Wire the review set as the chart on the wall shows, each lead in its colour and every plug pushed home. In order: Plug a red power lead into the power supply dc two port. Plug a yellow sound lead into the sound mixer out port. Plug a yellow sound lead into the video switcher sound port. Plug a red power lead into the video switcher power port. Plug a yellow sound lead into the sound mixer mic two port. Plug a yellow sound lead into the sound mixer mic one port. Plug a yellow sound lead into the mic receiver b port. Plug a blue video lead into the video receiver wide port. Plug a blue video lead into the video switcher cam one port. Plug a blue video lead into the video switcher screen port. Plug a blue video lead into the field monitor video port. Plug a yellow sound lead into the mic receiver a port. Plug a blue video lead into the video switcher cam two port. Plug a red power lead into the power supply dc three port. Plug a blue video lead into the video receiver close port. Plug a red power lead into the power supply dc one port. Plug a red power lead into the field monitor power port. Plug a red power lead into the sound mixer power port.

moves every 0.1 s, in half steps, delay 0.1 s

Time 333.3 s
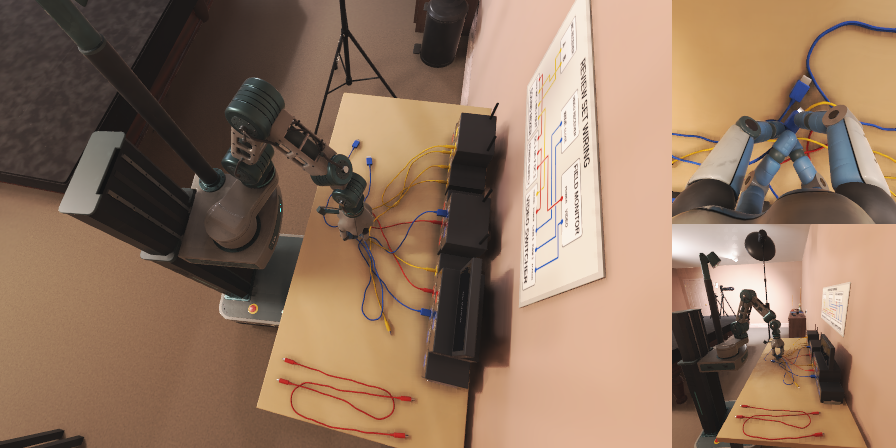C567 R496754346504600494580500559002t500488657i529500656m500509657r508500642e448636371

hold
hold
Rt500501500i505500502m500493496
Ri507500502
Rt500502501i509500503m500492496
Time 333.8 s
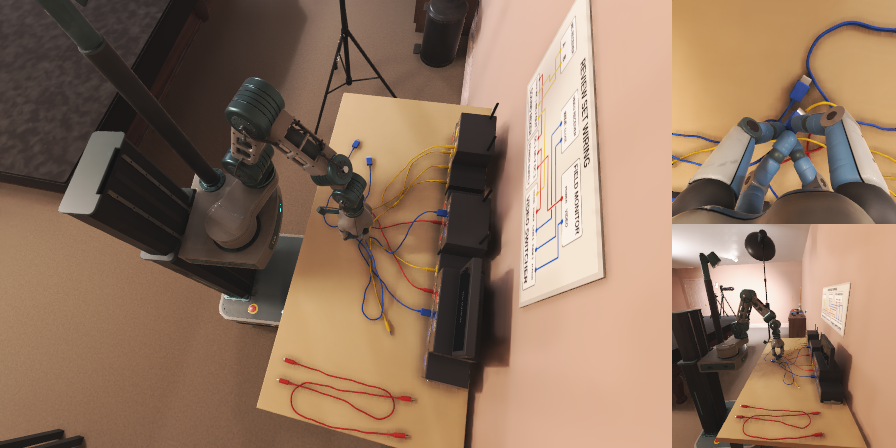C567 R496754346504600494580500559002t500489658i528500656m500510657r508500642e448636371

Rt500504500i505500502
Rt500505498i500500501
R501498498t500506496i497500499
R507494490502506501500
R519490478502516499500
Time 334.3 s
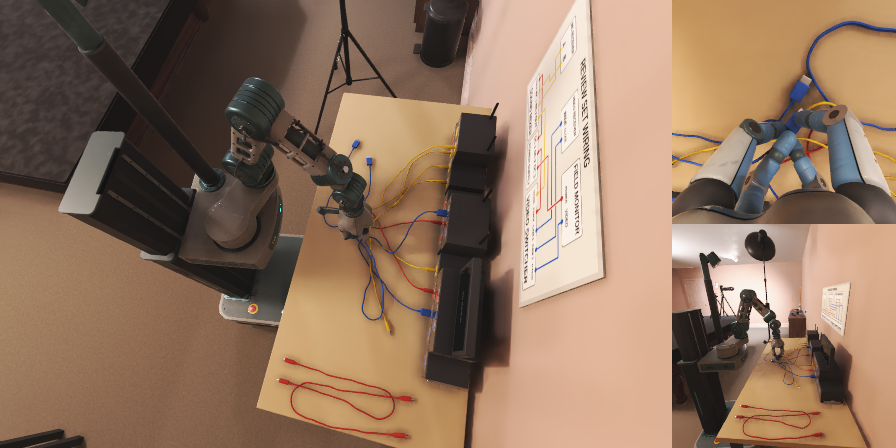C567 R496753346504600494581500559001t500490658i532500658m500510657r508500642e448636370

R532482463504528499500
R542474448504540501500
R555468433506552502500
R564464423508560502500
R564464417506564500500
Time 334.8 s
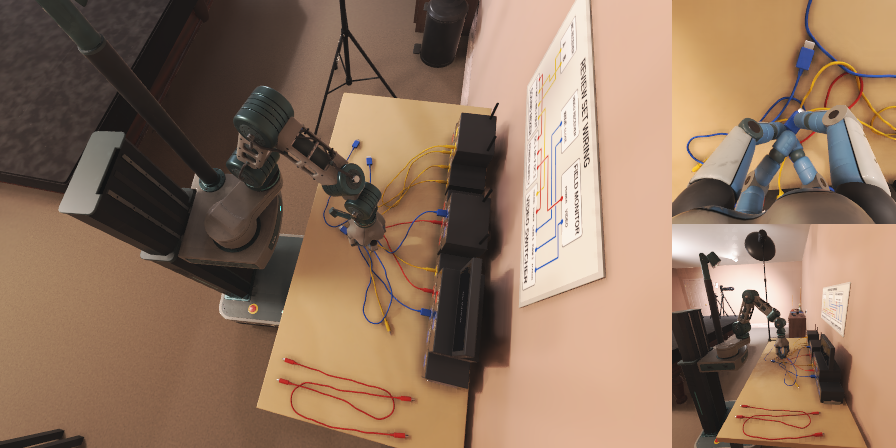C567 R507747333502600497596499528001t500490658i531500657m500510657r508500642e457638362

R556466414506564500500
R544472415504566499500
R532480411505566497500
R518486409506566495500
R510488407506568495500
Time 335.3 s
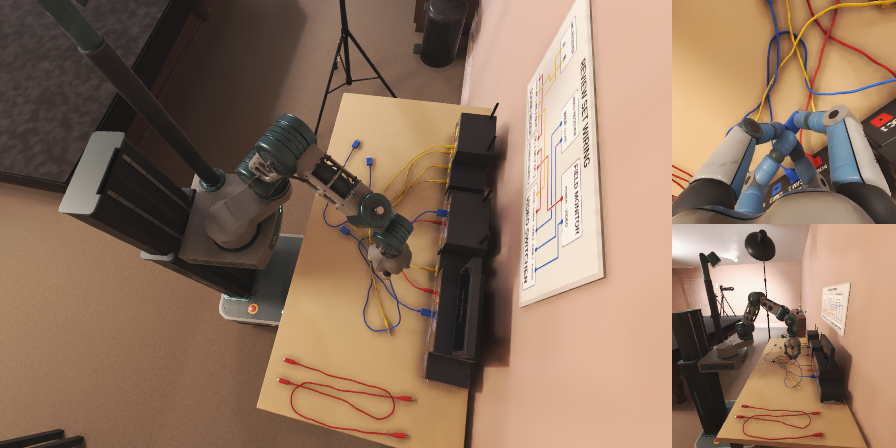C567 R519740311502600501595499469001t500490658i531500657m500510657r508500642e466642347

R507490406504568495500e512522443
R504492407504568495500
R500494408506566495500
R496496405504566493500
R486500404503564490500
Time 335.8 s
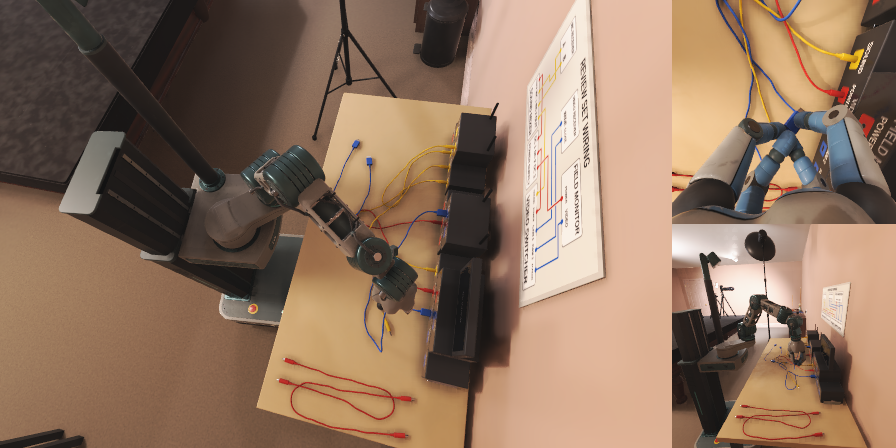C567 R520737286506600503559499419001t500490658i531500657m500510657r508500642e469647331

R475502405502562486500
R462508401501558484500
R455512397499556481500
R452512401500556479500
R453512405502554478500
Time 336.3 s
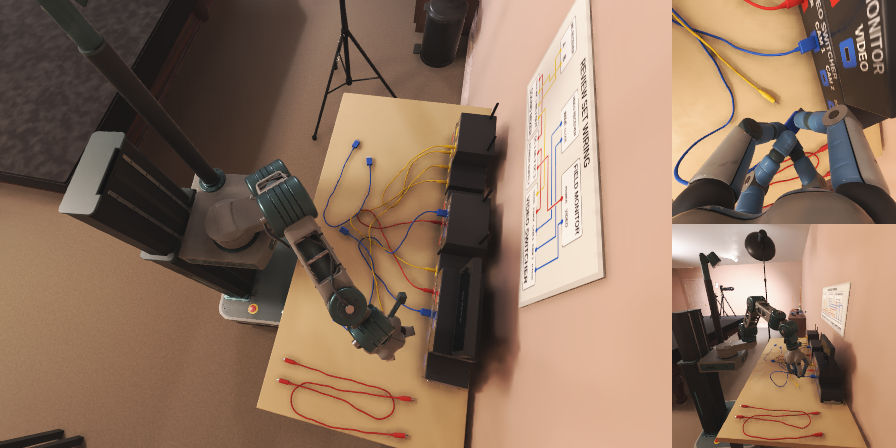C567 R512739260520598497508495400001t500490658i531500657m500510657r508500642e463648317

R465516421503546476500
R479522444502536473500
R500528477500522473500
R519530508496510470500e483518501
R538536534494500469500e488516511
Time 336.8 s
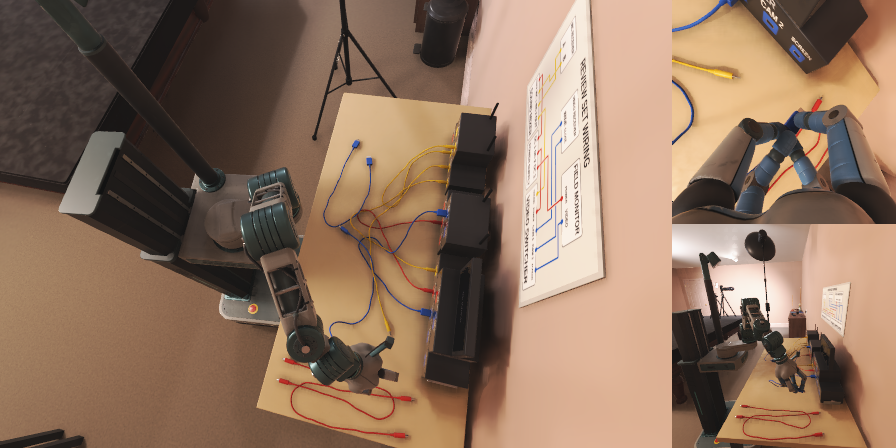C567 R507745245539591489474500403001t500490658i531500657m500510657r508500642e456652309

R548538549492494471500e494516513
R551544546493492475500
R550546535493494481500
R544542521495496488500
R534536512498496493500
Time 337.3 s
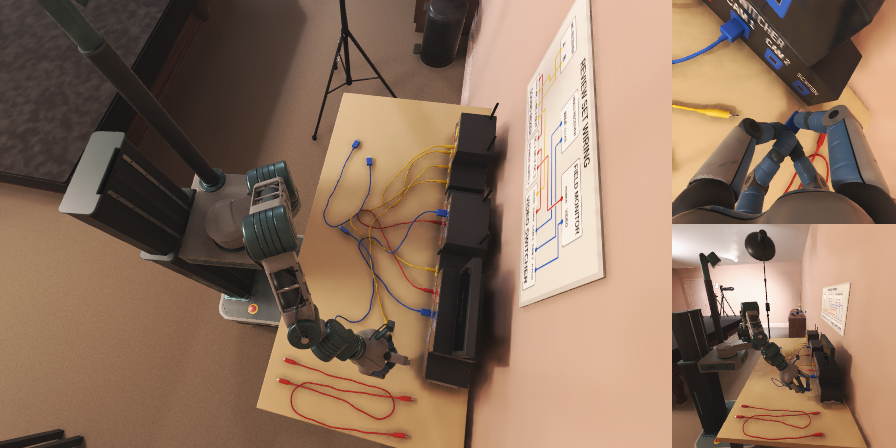C567 R520755255558580486477500403001t500490658i531500657m500510657r508500642e457657309

R522528502
R515518498
R508508500
hold
hold
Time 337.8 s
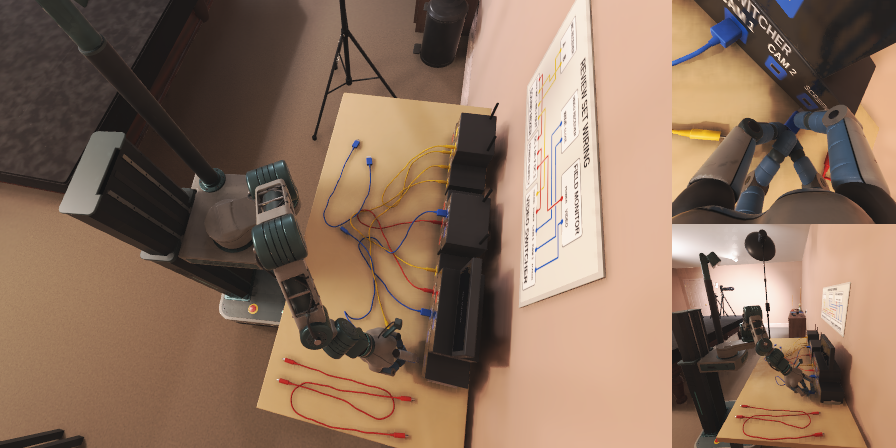C567 R524760255560579487479500402001t500490658i531500657m500510657r508500642e460661307

hold
hold
R500500500
hold
hold
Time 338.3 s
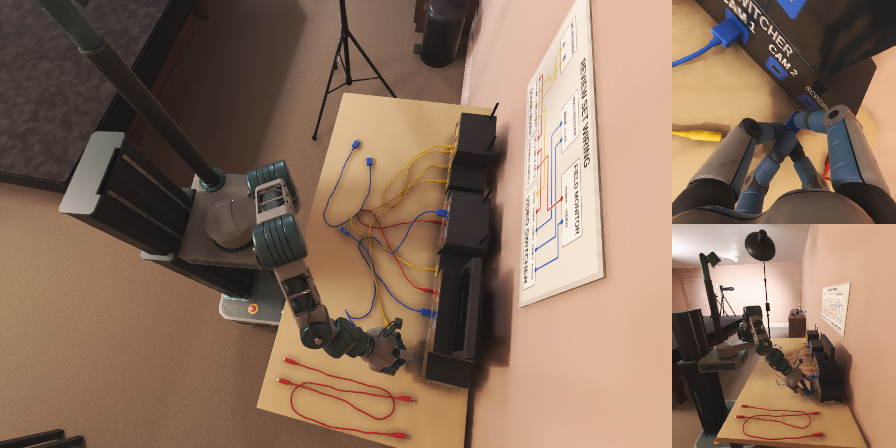C567 R524760255560579487479500402001t500490658i531500657m500510657r508500642e460661307

hold
hold
hold
hold
hold
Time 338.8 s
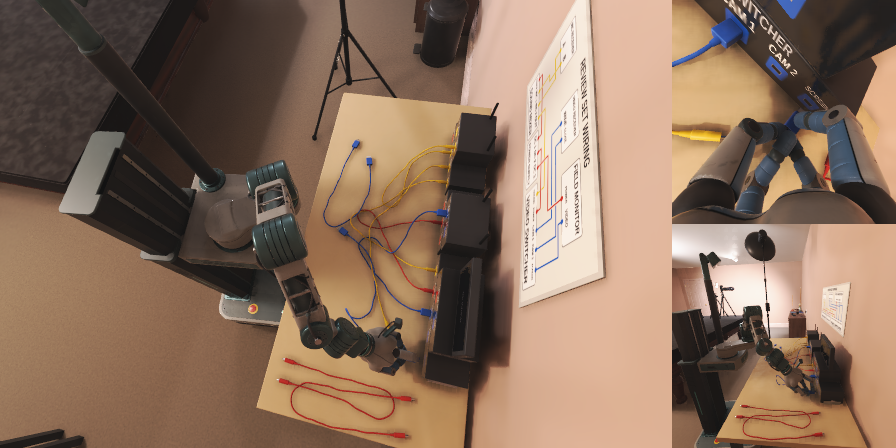C567 R524760255560579487479500402001t500490658i531500657m500510657r508500642e460661307

R502500499505498497500
R505500497511496497500
R508500494518492495500
R510498495521490494500
R509500496516492494500
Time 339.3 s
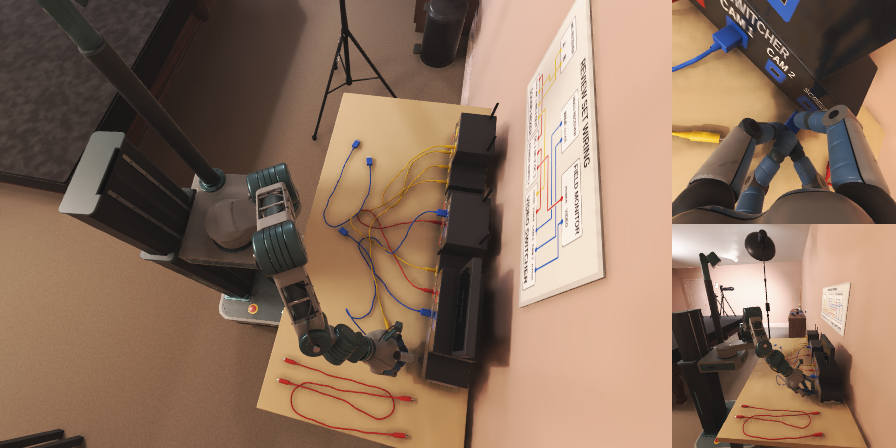C567 R526760255562578496483510402001t500490658i531500657m500510657r508500642e459664300

R507500498509496496500
R504500501
hold
hold
R504498499
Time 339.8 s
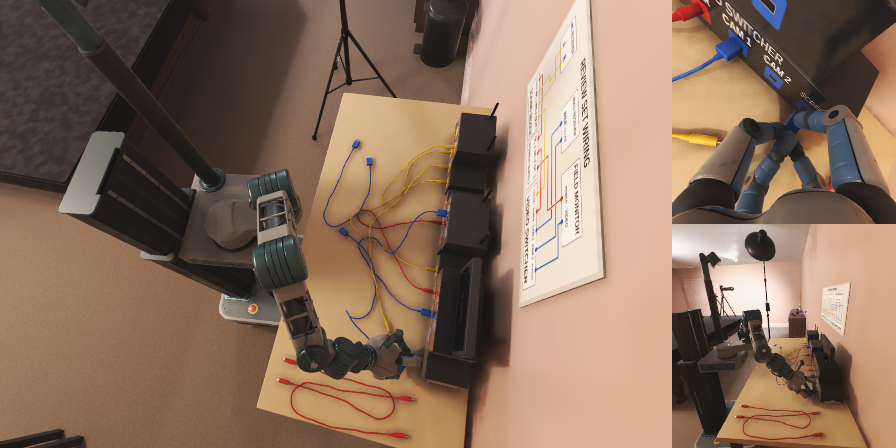C567 R527760255564577503485516402001t500490658i531500657m500510657r508500642e459665297

R507498498
R507498498502502501500
R506500500
R504500499500500500500
Rt500500499
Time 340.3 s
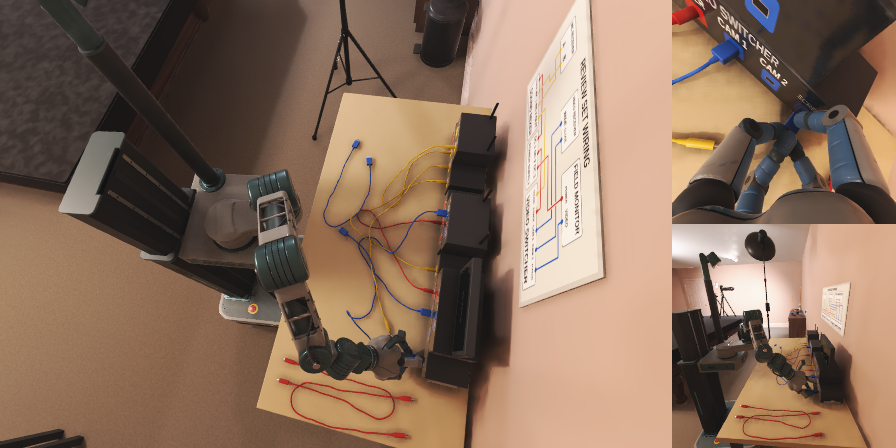C567 R528760254564577503484516403001t500490658i531500657m500510657r508500642e460665297

R504502499t500501499
hold
Rt500503498m500492495
R506500500t500505498
Rt500506498
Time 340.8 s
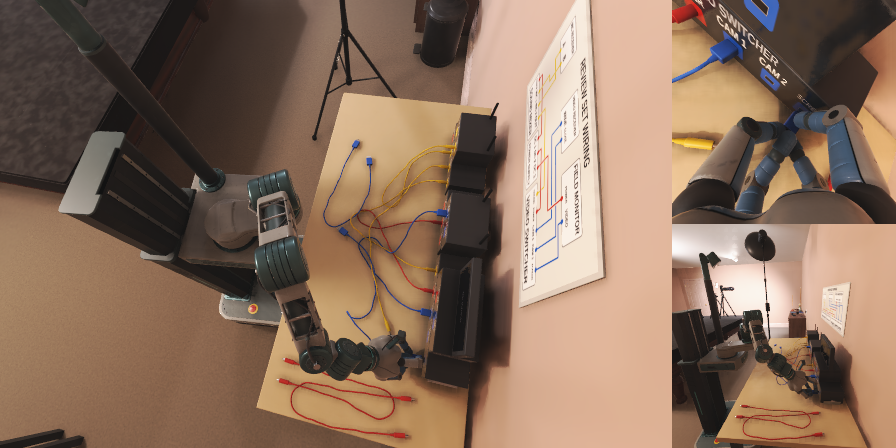C567 R529760254564577503485516403001t500489657i531500657m500509656r508500642e460666297

hold
hold
Rt500501499
Ri499500501
R504500499499500496500i498500501
R504500501498502491500t500502499
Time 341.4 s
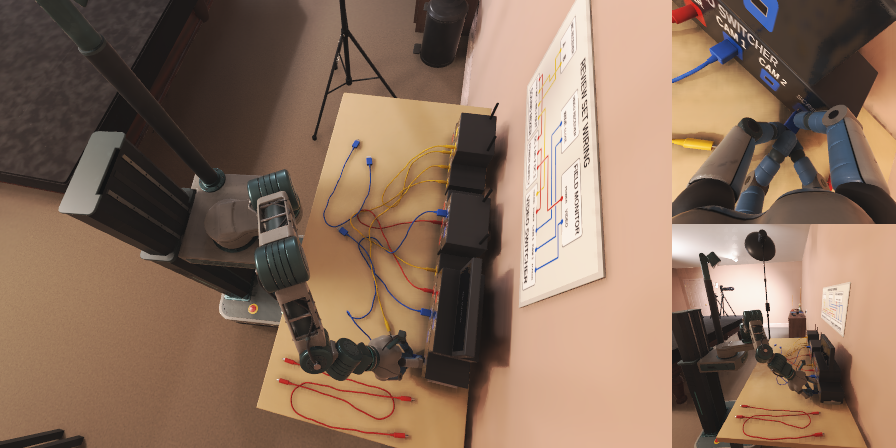C567 R529760254564577503485516403001t500490658i531500658m500510656r508500642e460666297

R502498501496502484500t500503499
R502498501495502480500t500504499i498500500
R504498501497502482500t500505498i499500499
R504498501498502487500
hold
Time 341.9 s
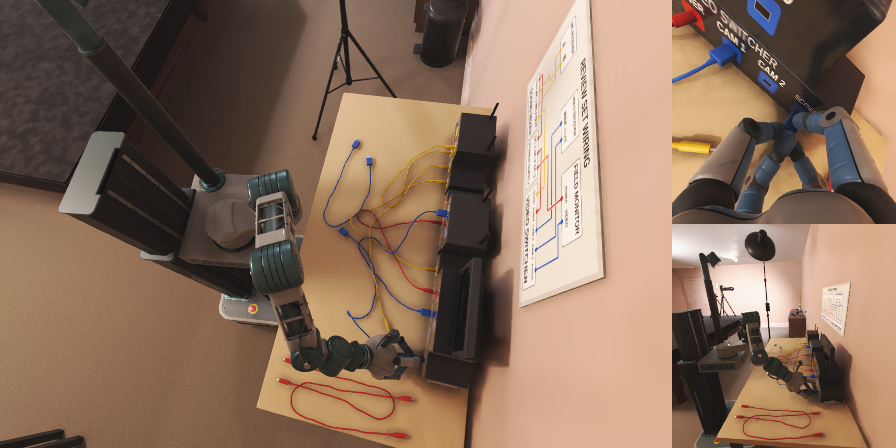C567 R529760254573568500485516402001t500490658i529500658m500510656r508500642e457668295

hold
R506498500
R510498501
R515500500
R519500499t500501499i502500500
R521498500
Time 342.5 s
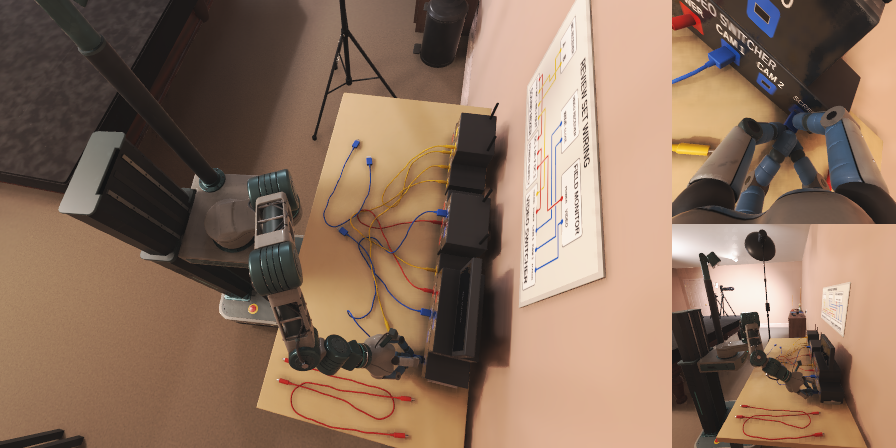C567 R529760254574567499484516403000t500490658i529500657m500509656r508500642e457668295

R523496500
R523498500t500503499
R521496498t500504499
R522496496t500505499
R523498498
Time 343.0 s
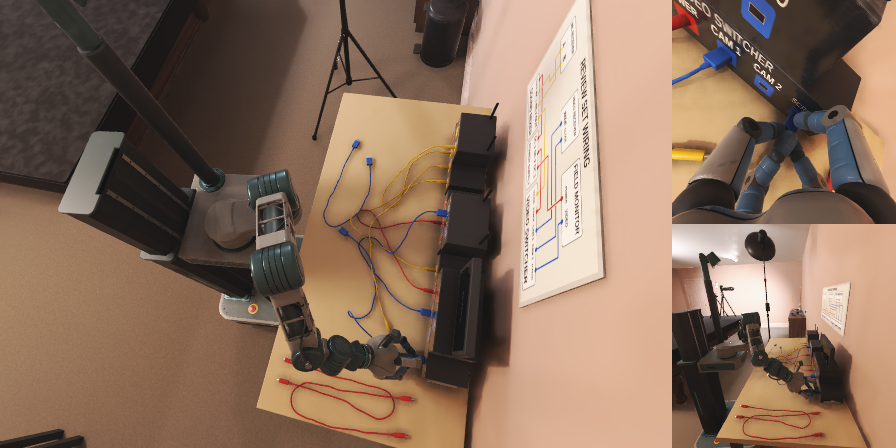C567 R530760254574567499484517403000t500490658i531500657m500509655r509500641e458668295

R525498499
R527498500t500501499
R527496500t500502498
hold
Rt500504497
Rt500505498
Rt500506498
hold
R515496504
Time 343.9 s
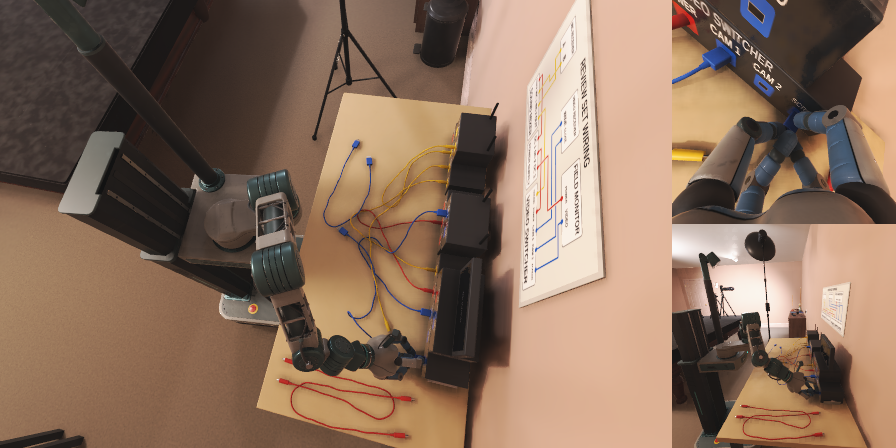C567 R530760254574568499484517403000t500490657i531500657m500509655r509500641e458668295

R505496506e497504512
R502496507e495506509
Rt500501500e499502502
hold
hold
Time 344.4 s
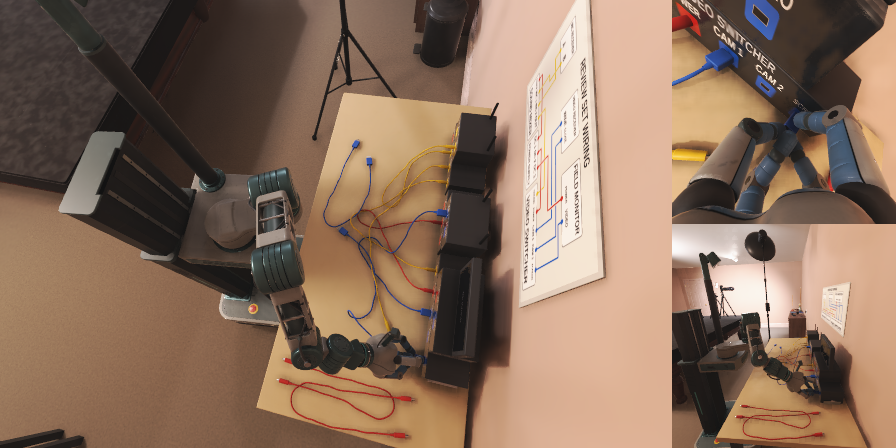C567 R530760254574567499484516403001t500490658i531500657m500509656r509500641e457669296

Rt500491499m500507500
R505498504
Rt500491498
Rt500492500m500507499
Rt500495501m500507499
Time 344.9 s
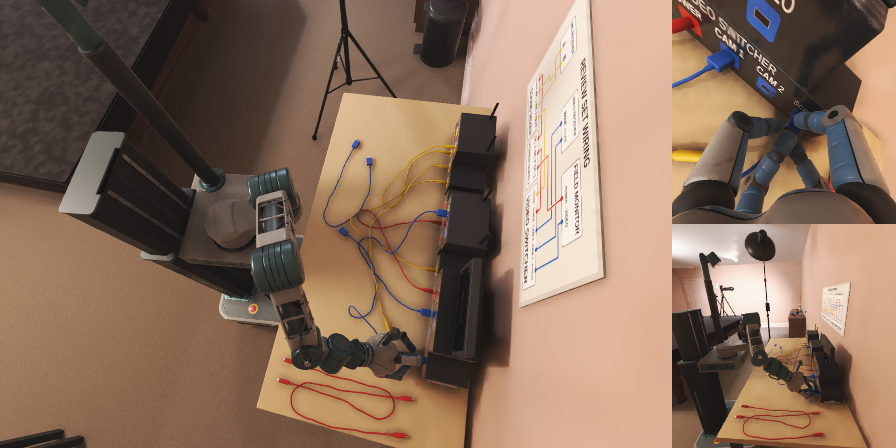C567 R530760255575567499485516402017t500479656i531500657m500515655r508500642e457669296

Rm500507499
Rt500500501m500507501
Rt500501500m500503502
Rm500500502
Rt500501500m500498502
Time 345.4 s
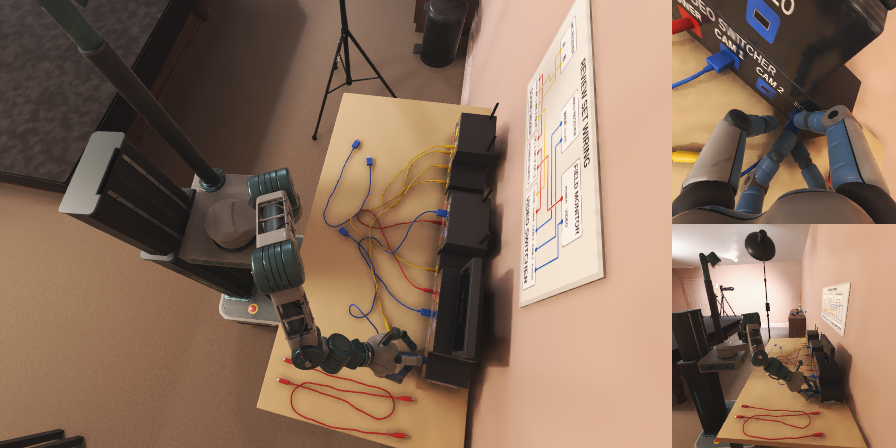C567 R531760255575566499485516402027t500477658i531500657m500523656r507500643e457669296

Rm500499502
hold
hold
R496498501
R491496502
R482488505
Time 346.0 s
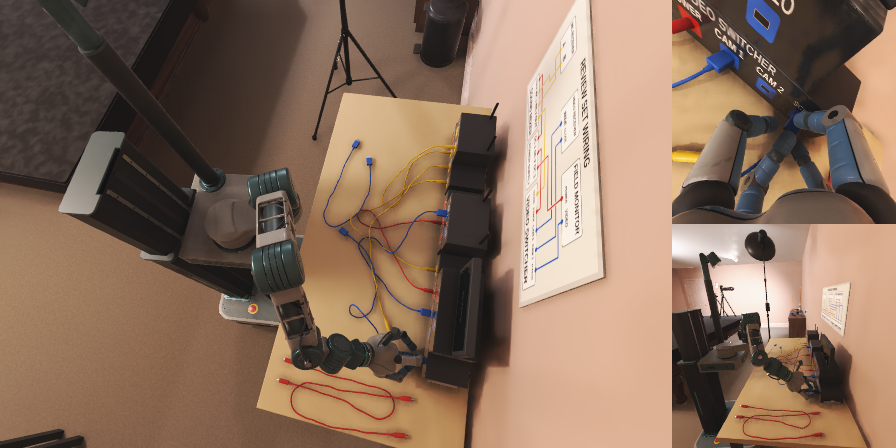C567 R530759255575566499485516402026t500478658i531500657m500522657r507500643e457668296

R472480511499498502500
R461470520493492504500
R457464533483484508500
R457462554471474512500
R460464572462462516500
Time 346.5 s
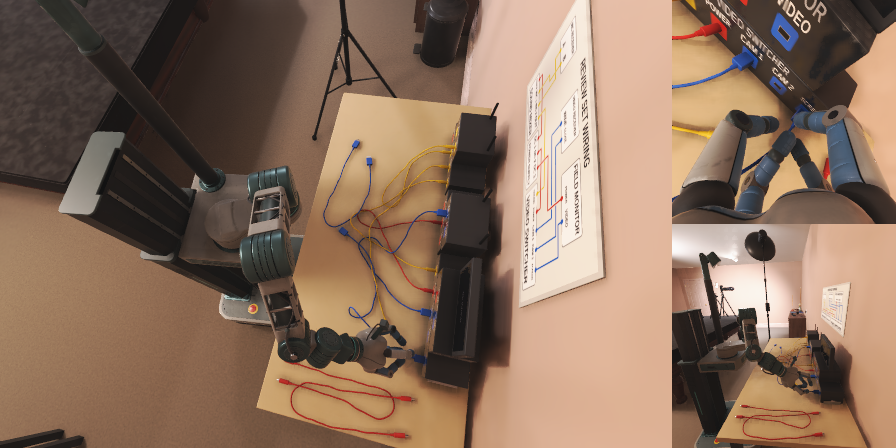C567 R521753260572569499492507401026t500478658i531500657m500522657r507500643e451659306

R465468586455450520500
R467472592449442525500
R470478597448436527500
R470482597450434527500
R470488595455432526500
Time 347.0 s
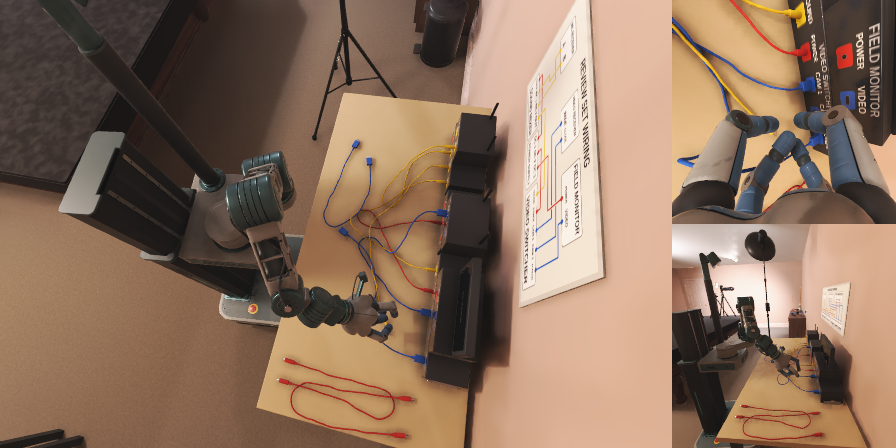C567 R512746283559581498541468415026t500478658i531500657m500522657r507500643e448645332

R468492597457432527500e480470596
R469496599461430528500e477476593
R469498599462428529500
R470500597467426528500
R470502595469424528500
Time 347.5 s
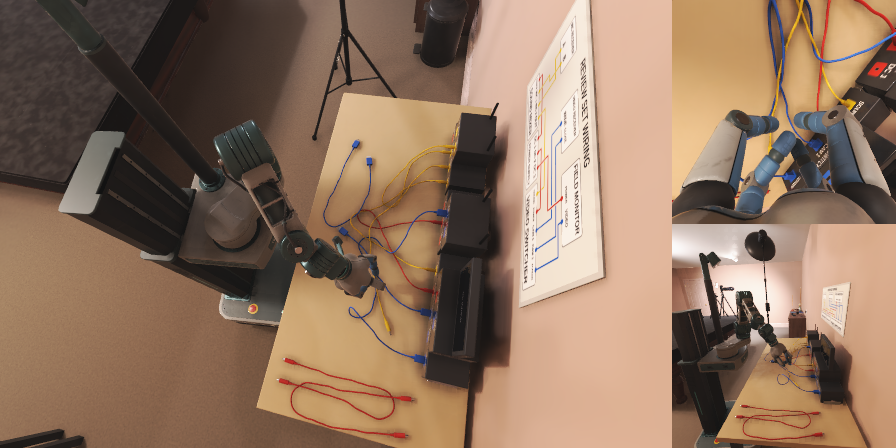C567 R503744309540592497588461471026t500478658i531500657m500522657r507500643e442638355

R470508597473424528500
R471512598475422528500
R470516597479422529500
R470518595481424528500
R473518586486430525500
